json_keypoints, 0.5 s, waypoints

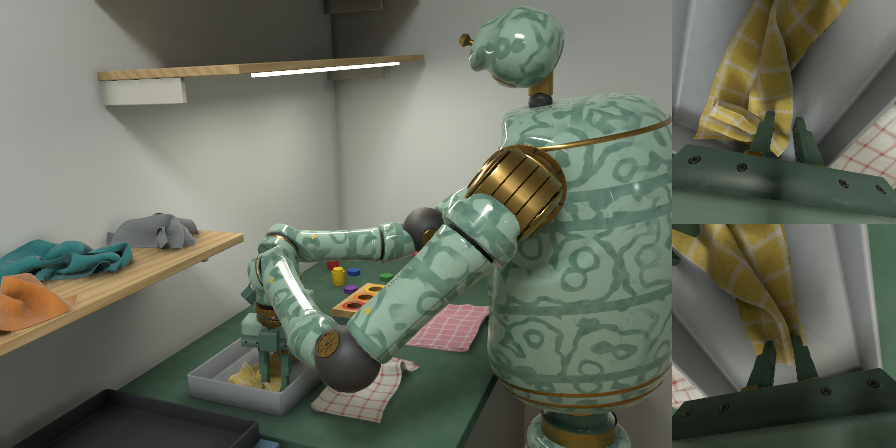R 549 50 21, -2 1 -100, 98 -18 -2, 23. L 502 189 18, 6 2 -100, -96 -26 -6, 25. Base. Camera -107 1129 579, 43 -87 -24, -90 -43 -5
{"right": {"points": [551.0, 49.8, 140.7, 527.3, 54.2, 21.2, 569.7, 46.6, 20.3]}, "left": {"points": [494.5, 186.8, 138.2, 480.1, 182.9, 17.0, 523.7, 194.5, 19.8]}, "base": [0.0, 0.0, 0.000]}

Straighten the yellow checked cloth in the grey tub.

{"right": {"points": [546.0, 49.7, 138.3, 525.9, 53.6, 18.7, 561.4, 47.2, 18.0]}, "left": {"points": [497.6, 186.7, 136.0, 490.1, 184.8, 14.8, 525.8, 194.3, 18.1]}, "base": [0.1, 0.5, 0.000]}
